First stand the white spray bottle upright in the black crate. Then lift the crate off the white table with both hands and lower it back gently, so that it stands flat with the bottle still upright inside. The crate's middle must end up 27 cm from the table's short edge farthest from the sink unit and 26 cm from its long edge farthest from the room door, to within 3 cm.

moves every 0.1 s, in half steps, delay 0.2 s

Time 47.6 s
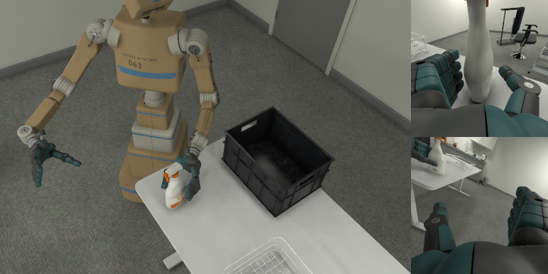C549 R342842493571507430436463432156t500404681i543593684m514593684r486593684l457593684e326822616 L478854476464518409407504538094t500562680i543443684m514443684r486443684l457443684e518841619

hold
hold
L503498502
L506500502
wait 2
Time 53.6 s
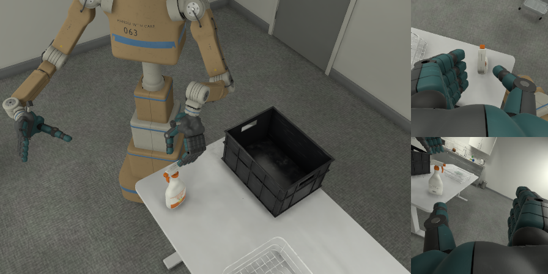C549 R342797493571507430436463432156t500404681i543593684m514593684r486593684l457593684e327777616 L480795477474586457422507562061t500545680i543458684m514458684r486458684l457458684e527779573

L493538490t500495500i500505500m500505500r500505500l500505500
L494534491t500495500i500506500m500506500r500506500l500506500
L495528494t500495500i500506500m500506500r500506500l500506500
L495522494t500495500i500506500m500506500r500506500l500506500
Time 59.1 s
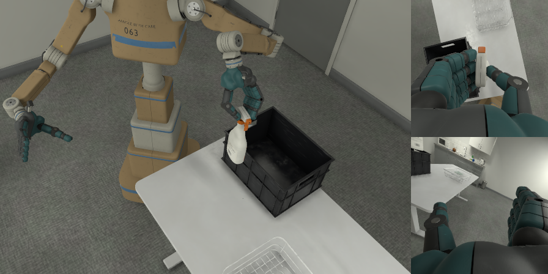C549 R343796493571507430436463432156t500404681i543593684m514593684r486593684l457593684e327777616 L548744492528587459411507455018t500528680i543484683m514484683r486484683l457484683e576721580

L581490528500464500500
L580492529500464500500
L581492530500464497500
L582492529500464497500
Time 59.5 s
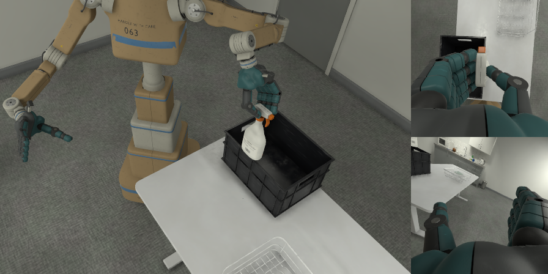C549 R343796493571507430436463432156t500404681i543593684m514593684r486593684l457593684e327777616 L566744497538587468427507432018t500528680i543484683m514484683r486484683l457484683e580708589

L581494528500464500500
L581504528500464500500
L580518529500464500500
L572540526498468499500
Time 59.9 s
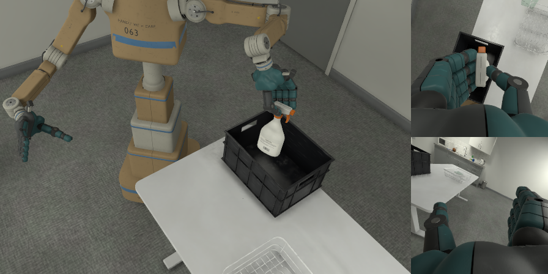C549 R343796493571507430436463432156t500404681i543593684m514593684r486593684l457593684e327777616 L584746502546587480449507414018t500528680i543484683m514484683r486484683l457484683e581702593

L559562524500474497500
L538576519501482498500
L518582513500490500500
L501582508
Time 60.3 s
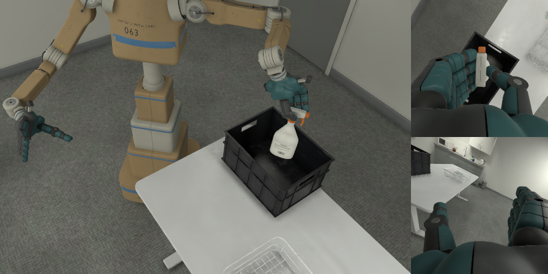C549 R343796493571507430436463432156t500404681i543593684m514593684r486593684l457593684e327777616 L598760506549587490468508406018t500528680i543484683m514484683r486484683l457484683e582711594

L495578507
L494572505
L495566504
L495560504
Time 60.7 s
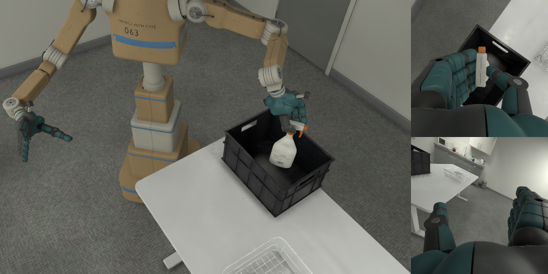C549 R343796493571507430436463432156t500404681i543593684m514593684r486593684l457593684e327777616 L599779506549587491469508405018t500528680i543484683m514484683r486484683l457484683e581726595

L495556504
L495550504
L495544504
L497538505
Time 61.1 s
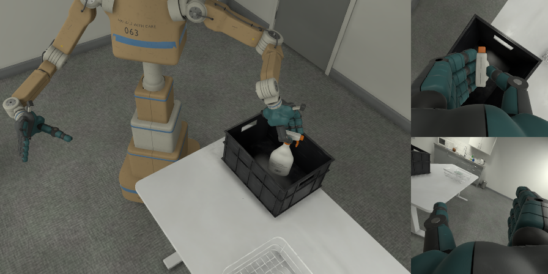C549 R343796493571507430436463432156t500404681i543593684m514593684r486593684l457593684e327777616 L599794506549587491469508405018t500528680i543484683m514484683r486484683l457484683e577738595

L497534505498500499500
L498528503
L496522502
L498516503
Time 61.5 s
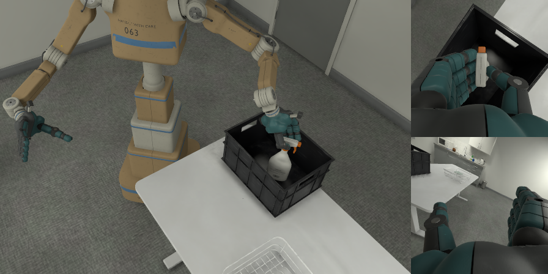C549 R343796493571507430436463432156t500404681i543593684m514593684r486593684l457593684e327777616 L599804506550586491469508405018t500528680i543484683m514484683r486484683l457484683e574746596

L497514505
L498508503
L495504504
L498506503
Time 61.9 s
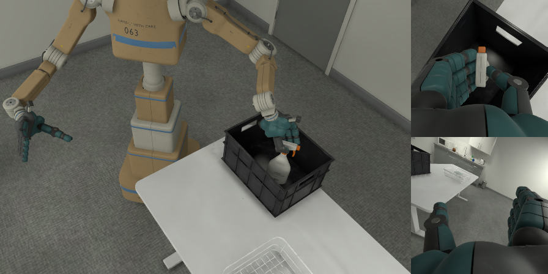C549 R343796493571507430436463432156t500404681i543593684m514593684r486593684l457593684e327777616 L598808506550586491469508405018t500528680i543484683m514484683r486484683l457484683e573749596

hold
hold
R500496503
L503508507t500484495i500508497m500508497r500508497l500508497
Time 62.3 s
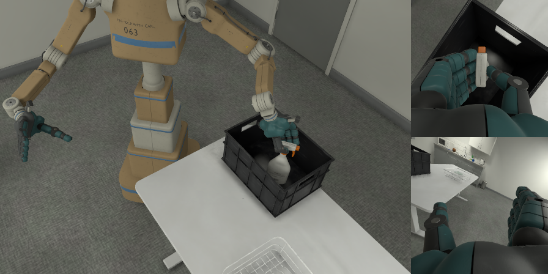C549 R343796493571507430436463432156t500404681i543593684m514593684r486593684l457593684e327777616 L598808506550586491469508405018t500528680i543484683m514484683r486484683l457484683e572750596

L503510507t500494498i500503499m500503499r500503499l500503499
Lt500501500i500499500m500499500r500499500l500499500
Lt500501500i500498500m500498500r500498500l500498500
Lt500501500i500498500m500498500r500498500l500498500
L498490506t500502500i500497500m500497500r500497500l500497500
